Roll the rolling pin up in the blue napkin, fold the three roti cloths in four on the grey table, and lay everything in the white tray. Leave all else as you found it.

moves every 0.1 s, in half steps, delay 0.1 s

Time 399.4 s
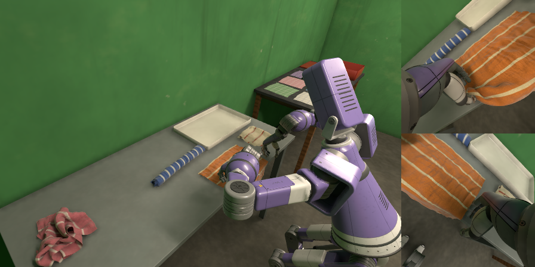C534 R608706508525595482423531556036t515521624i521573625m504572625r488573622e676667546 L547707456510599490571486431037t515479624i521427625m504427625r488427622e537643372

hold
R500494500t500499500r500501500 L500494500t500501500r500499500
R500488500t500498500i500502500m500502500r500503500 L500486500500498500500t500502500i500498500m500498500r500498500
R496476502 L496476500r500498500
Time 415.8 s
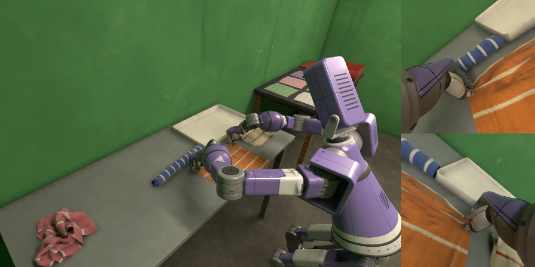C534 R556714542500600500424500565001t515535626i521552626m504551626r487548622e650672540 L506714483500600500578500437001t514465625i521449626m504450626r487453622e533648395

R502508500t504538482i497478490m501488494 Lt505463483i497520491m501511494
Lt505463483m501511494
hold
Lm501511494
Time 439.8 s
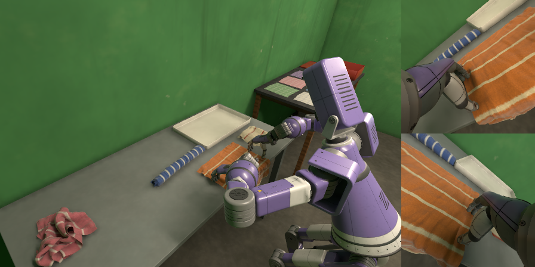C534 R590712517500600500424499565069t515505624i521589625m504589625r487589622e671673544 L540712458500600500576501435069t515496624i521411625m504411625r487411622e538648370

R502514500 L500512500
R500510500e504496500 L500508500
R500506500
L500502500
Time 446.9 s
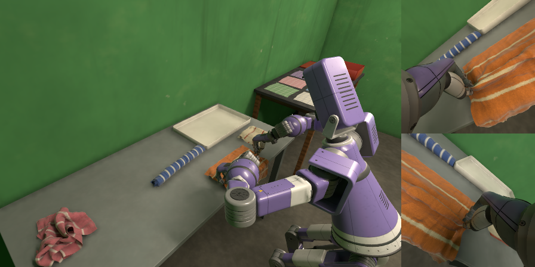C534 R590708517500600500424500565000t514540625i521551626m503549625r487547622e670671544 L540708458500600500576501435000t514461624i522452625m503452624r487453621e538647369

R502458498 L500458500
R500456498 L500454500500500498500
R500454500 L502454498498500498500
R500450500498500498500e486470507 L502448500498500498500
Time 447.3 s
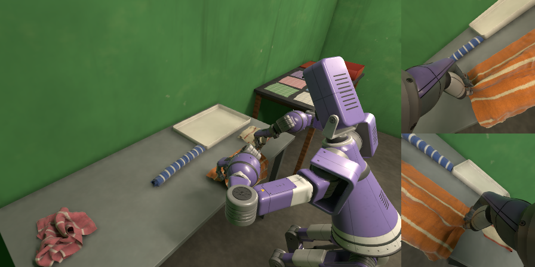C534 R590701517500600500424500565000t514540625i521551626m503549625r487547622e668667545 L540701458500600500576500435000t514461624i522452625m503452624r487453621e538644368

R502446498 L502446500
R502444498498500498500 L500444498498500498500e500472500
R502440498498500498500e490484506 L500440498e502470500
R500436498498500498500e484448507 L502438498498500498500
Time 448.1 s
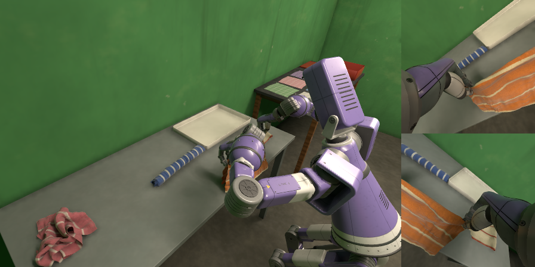C534 R591677516502600498424503565000t514540625i521551626m503549625r487547622e664650548 L541677457502600498576497435000t514461624i522452625m503452624r487453621e539635369

R500472498498500498500e498470500 L502472500498500498500
R500486500e500486500 L500486500
Re502492500
hold
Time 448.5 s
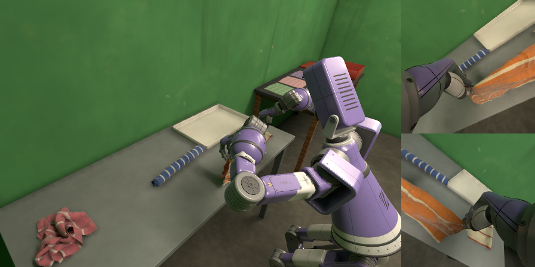C534 R591669516504600497424505565000t514540625i521551626m503549625r487547622e663642548 L541669457504600497576495435000t514461624i522452625m503452624r487453621e539632370

hold
hold
R500504500 L500506500
R500510500 L500510500
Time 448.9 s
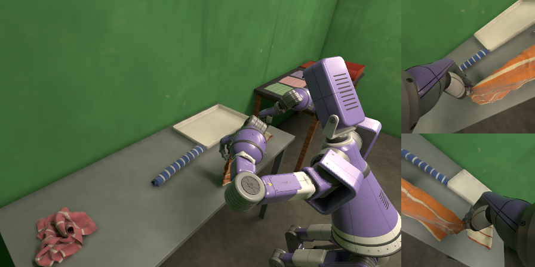C534 R591669516504600497424505565000t514540625i521551626m503549625r487547622e664642548 L541669457504600497576495435000t514461624i522452625m503452624r487453621e539632370

R498516500 L500516500
R498522500 L500522502
R498528500 L498528502
R500530500 L498532502502500502500
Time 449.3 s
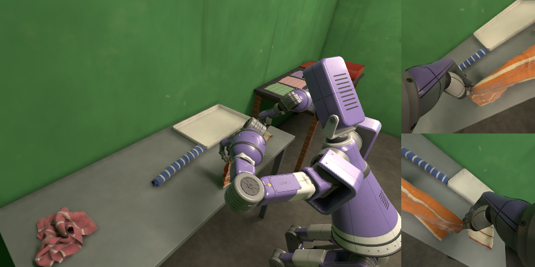C534 R591671516504600497424505565000t514540625i521551626m503549625r487547622e664643548 L541671457504600497576495435000t514461624i522452625m503452624r487453621e539633369

R500530500502500502500 L500532500
R498532500 L500532500502500502500
R496532504502500502500 L496530504502500502500
R492532508502502504500 L492532508504500504500e500506498
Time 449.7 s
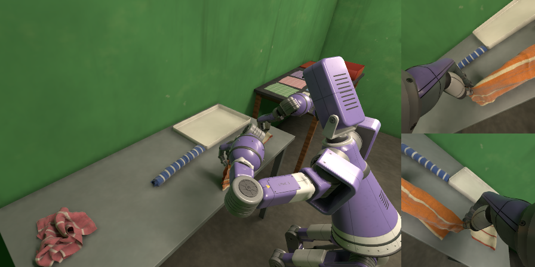C534 R591678516503600498424504565000t514540625i521551626m503549625r487547622e665647548 L541678457503600498576496435000t514461624i522452625m503452624r487453621e539636369

R488532512504500504500 L486532511504500504500
R483532515504500504500 L481530515504500504500
R479530519506500506500 L477530519506500506500
R475530521506500506500 L475532521506500506500
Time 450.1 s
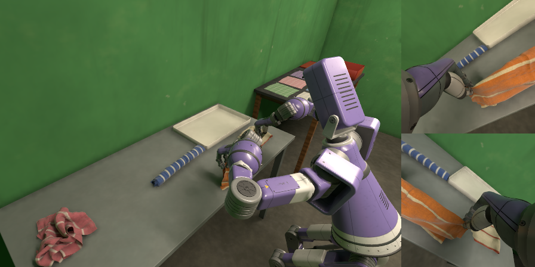C534 R588685518501600500424501565000t514540625i521551626m503549625r487547622e665651548 L538685459500600500576500435000t514461624i522452625m503452624r487453621e538638369

R475530521506500506500 L477530521506500506500
R477530521504500506500 L477528519506500506500
R477528521504500506500 L477528519506500506500
R479526521504500506500e500510498 L477528519504500504500
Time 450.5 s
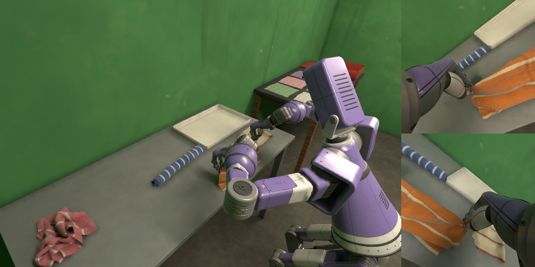C534 R583691522497600503424495565000t514540625i521551626m503549625r487547622e666655548 L533691464496600504576506435000t514461624i522452625m503452624r487453621e537641371

R477528519506500506500e498508498 L477528521504500504500
R477526519506500506500 L477526521504500504500
R477526519504500504500 L477524519506500506500
R477526521504500504500 L475526519
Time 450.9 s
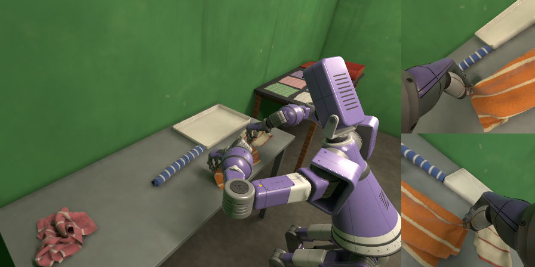C534 R578696527493600507424490564000t514540625i521551626m503549625r487547622e665657547 L528696468493600506576510435000t514461624i522452625m503452624r487453621e536643374

R477526521504500506500 L477524521504500504500
R475526521504500506500 L475526521504498504500
R475524521504500504500 L475524521506498506500
R475524519504500504500 L475524521504500506500
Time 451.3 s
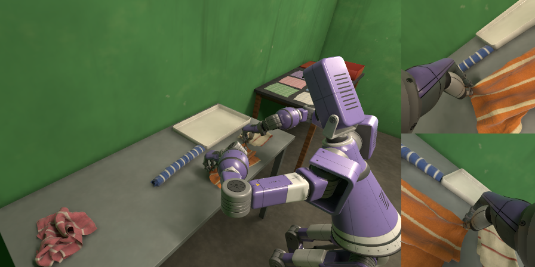C534 R573702531490599509425486564000t514540625i521551626m503549625r487547622e664660547 L523701472490599509576514436000t514461624i522452625m503452624r487453621e535646377

R477526521504500506500 L475524521504500506500e495506516
R477526523504500506500 L475526521504500504500
R475524523504500504500 L475524523506500504500
R475522521504500504500 L475524521504500504500
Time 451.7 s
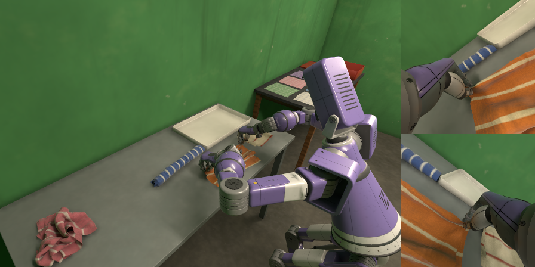C534 R569706535487598511425483564000t514540625i521551626m503549625r487547622e663664546 L518706476486598511575518437000t514461624i522452625m503452624r487453621e535648381

R475520521e486502497 L475520521
R475518521502500502500 L477516523502500502500
R475512521 L477512521
R479512519 L477510519
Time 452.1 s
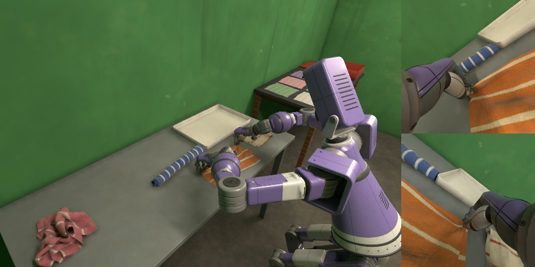C534 R563711540485598513425480563000t514540625i521551626m503549625r487547622e660665545 L513711481484598513575521437000t514461624i522452625m503452624r487453621e534651385

R485506513 L484508511
R490504508 L490504508
R496502504 L496502504
hold
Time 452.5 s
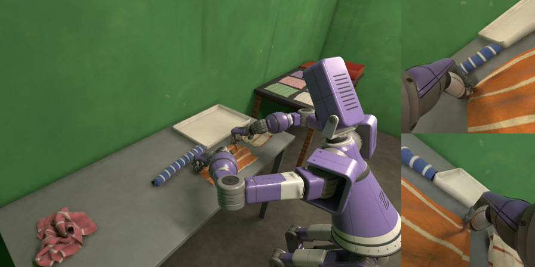C534 R560712543485598513425480563000t514540625i521551626m503549625r487547622e658665544 L509712484484598514575521437000t514461624i522452625m503452624r487453621e534652388

hold
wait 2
R498500502t505534483i498479490m502492496 L498500500t505469484i497518490m502507496
Rt503525490i499486494m501496498r500502500 L498500502t504477491i498512495m502504498r500498501
R496498504t501506497i500500499m500505500r500506499 L496500504t502495497i499495500m501494500r500492500
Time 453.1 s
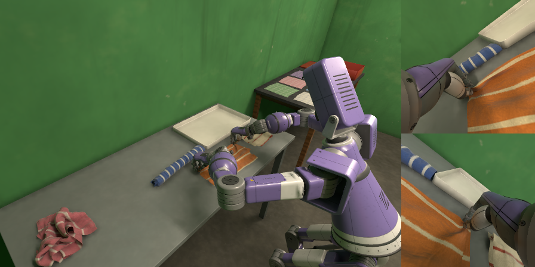C534 R559713543484598513425480563000t514540625i521551626m504549625r487547622e658666544 L509712484484598514575521437000t514461624i522452625m503452624r487453621e534652388

R496498504t500501499i499503500m499504500r500506500 Lt501500500i499495500m501494501
R494498504t500494499i498508499m500509500r501507500 L496500504t501506500i496487500m500489500r500490500
R494500504t501497500i499504499m500504500r500503500 L496500504t503502501i498491500m500496501r500497500
R496500504t501492500i499508499m500507500r500507500 L496500504t502506500i499487499m500494500r500494500
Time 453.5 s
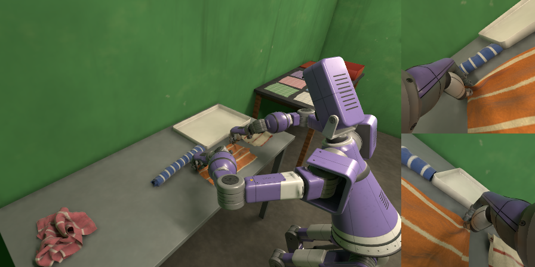C534 R559712544484598513425480563000t514540624i521554626m504554625r487554622e657665544 L508712484484598514575521437001t514462624i521447626m504445625r487445621e534652388

R498500504t500490500i500510500m500509500r500511500 Lt500509500i500490499m500492500r500491500
Rt500490500i500509500m500510500r500512500 L500498502t500509500i501492500m500491500r500490500
hold
Lt500503500
